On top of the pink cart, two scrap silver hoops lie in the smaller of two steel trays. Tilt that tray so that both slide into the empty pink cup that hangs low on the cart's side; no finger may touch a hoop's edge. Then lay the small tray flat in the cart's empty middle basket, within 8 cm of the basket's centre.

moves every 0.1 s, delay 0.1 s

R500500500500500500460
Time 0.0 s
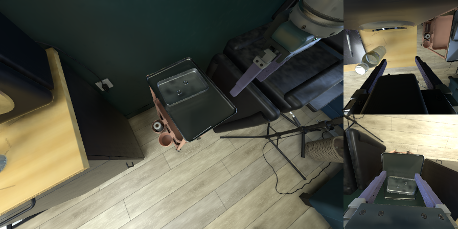C568 R547564297500600500413500451080e594497269 L398542267500600500587500549080e411481213

R498502502499497499460 L506503495
R495506505499493497460 L516507487
R492510509498488496500 L527512478
R490512511497485494460 L534515473
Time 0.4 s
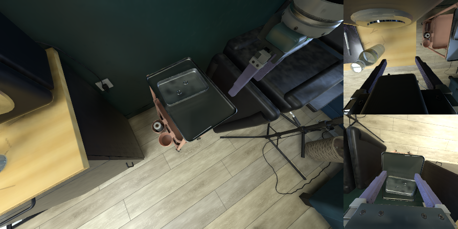C568 R545565298502600499416501446074e592498270 L401543264500600500587500549080e410482211

R488512513496483493460 L539517469
R487512514497482493468 L542518466
R488512515497481492500 L544519464
R488512514497481492500 L545520464
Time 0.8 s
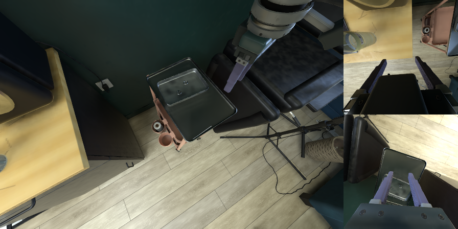C568 R541570303512599496431505428038e582503276 L416550253499600500587501549080e410485199

R488510514497481492500 L544520465
R489510514498481492500 L545520464
R489508514498481491500 L543518466
R490507514499481491500 L541517467
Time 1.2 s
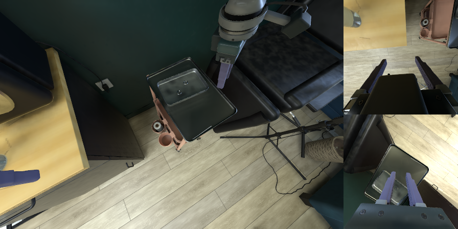C568 R536574309526597496455509411028e567506283 L435558238499600500587500549080e411487188

R490505515499481491500 L536516472
R491505515499481491500 L531514476
R490503515499481491500 L521509484
R491501514499482491500 L510504492
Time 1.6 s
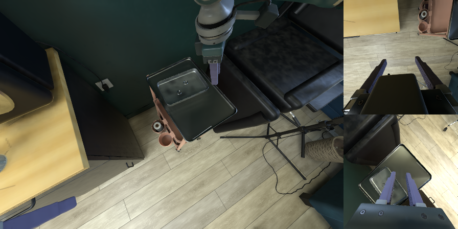C568 R533576314536593502476511403028e559506285 L446563229500600500587500549080e414490185

R491498514499482490500
R491497514499482490500
R491495514499482489500
R492493514499482489500
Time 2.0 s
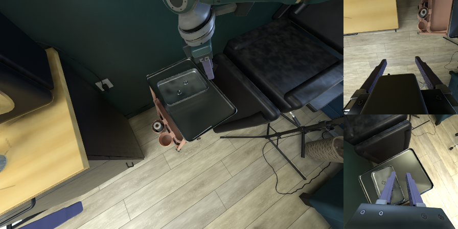C568 R529575320548587511505510401028e546504288 L447564228500600500587500549080e414491185

R492490514499482488500
R493488514499483488500 L500500500
R492485513499484488500
R493483512500485488500
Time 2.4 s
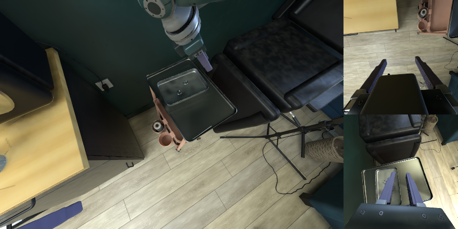C568 R527572325557580521526507404028e539502288 L447564228500600500587500549080e414491185

R493483510500487489500
R495485508500489490500
R496489506499493493500
hold
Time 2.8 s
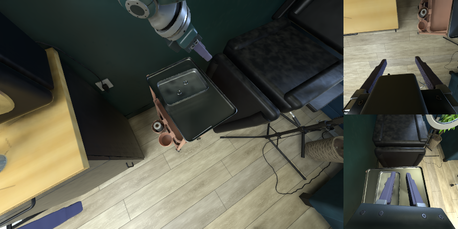C568 R524565328563572530542501409028e533500288 L447564228500600500587500549080e414491185

R499498501500499499500
hold
hold
hold
R500503500e501503501 L500503500e498501502
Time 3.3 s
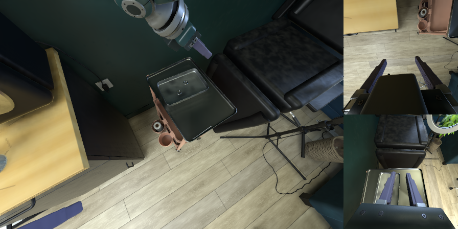C568 R524565329564570531543500410028e531500288 L447564228500600500587500549080e414491185

R500509500e501508501 L500508500e498506502
R500515500e501515501 L500514500e499513501
R500520500e501520500 L500520500e500520500
R500525500e499524499 L500525500e501524500
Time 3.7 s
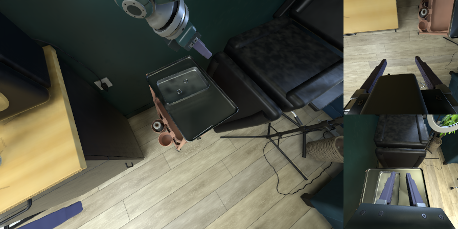C568 R524565329564570531543501410028e531498288 L447563228500600500587500549080e414490185

R500530500e497525497 L500530500e501526500
R500530500e497525497 L500529500e501526500
R500526500e499525499 L500527500e501525500
R500524500e501524500 L500524500e500524499
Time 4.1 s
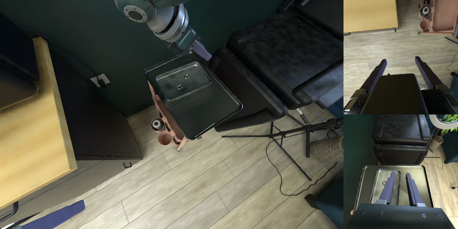C568 R524566329564570531543500410028e530499287 L447565228500600500587500549080e414490185

R500523500e501524500 L500523500e500524500
R500525500e500524500 L500524500e500524500
R500525500e500524500 L500525500e500524500
R500523500e501524501 L500524500e500524500
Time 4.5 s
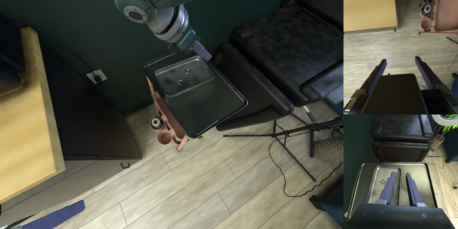C568 R524566329564570531543500410028e530499287 L447565228500600500587500549080e414490185

R500523500e501524500 L500524500e500524500
R500523500e500524500 L500523500e500524500
R500525500e499524500 L500524500e500524500
R500524500e500524500 L500523500e500524500
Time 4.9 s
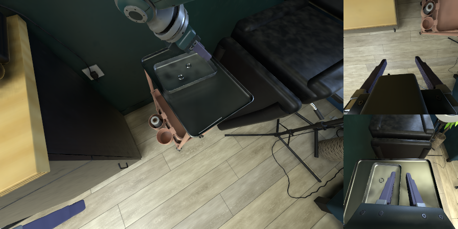C568 R524566329564570531543500410028e530499287 L447565228500600500587500549080e414490185

R500524501e500524500 L500524500e500524500
R500523500e500524500 L500524500e500524500
R500523500e501524501 L500523500e500523500
R499523500e501524501 L500523500e500523500
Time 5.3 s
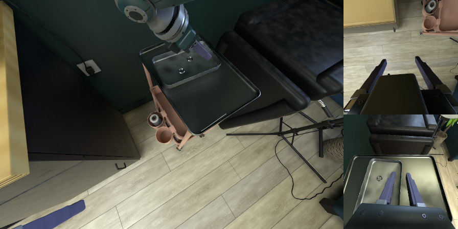C568 R524566329564570531543500410028e530500287 L447565228500600500587500549080e414491185

R500523501e501524501 L500522500e500523500
R500521500e503524502 L500521500e499523500
R500516500e504520503 L500515500e499519500
R500509500e503513502 L500509500e499512500
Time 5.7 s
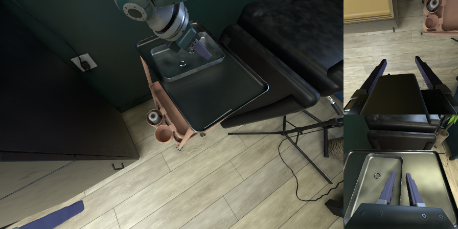C568 R524565329564570531543501410028e531498288 L447564228500600500587500549080e414490185

hold
hold
hold
R506510500
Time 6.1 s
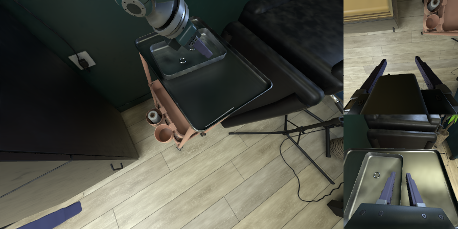C568 R524564329564570531543501410028e532499288 L447563228500600500587500549080e414490185

R511519501500500499500
R515524502
R512523503
R510521503501499501500
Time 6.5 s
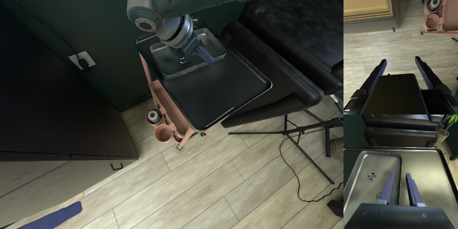C568 R529572329565570531543500410028e530501286 L447563228500600500587500549080e414490185

R507518503
R504511502
hold
hold
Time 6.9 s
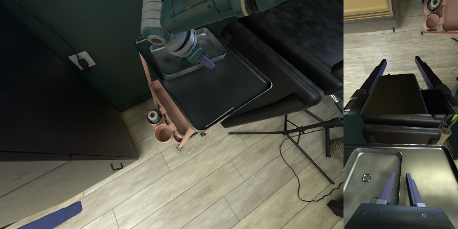C568 R531577330564570532544501410028e528502284 L447563228500600500587500549080e414490185

hold
R500500500500500500472
hold
hold
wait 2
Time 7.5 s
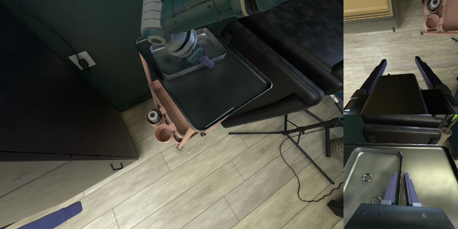C568 R530577330564570532544501410013e528502284 L447563228500600500587500549080e414490185

hold
R500496500
R501488500
R500482501500499499500
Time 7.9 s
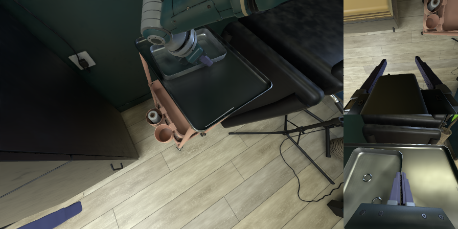C568 R530576330564570532544501410003e528502284 L447563228500600500587500549080e414490185

R498481503499497499500
R494484505499493499500
R492488507499489500500
R490491508499485500500
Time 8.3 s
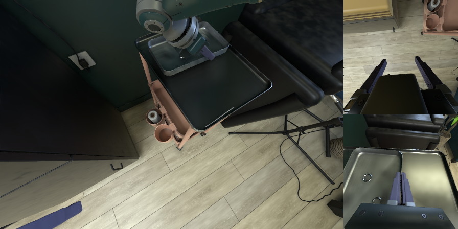C568 R530570331563570534548499412002e535502288 L447563228500600500587500549080e414490185

R487492509499483500500
R485493510499482500500
R484493511499481500500
R484494511499479500500
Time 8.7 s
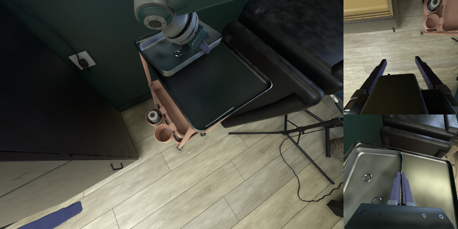C568 R525567334555570545565497424002e539501290 L447563228500600500587500549080e414490185

R484494510499478500500
R483495509499478500500
R481495509499478500500
R481495508499479501500
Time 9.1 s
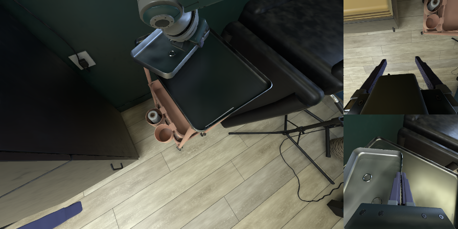C568 R518564338539571559586495449002e545499292 L447563228500600500587500549080e414490185

R482495508500479501500
R482495507500479501500
R481495506500479501500
R480495505500478501500
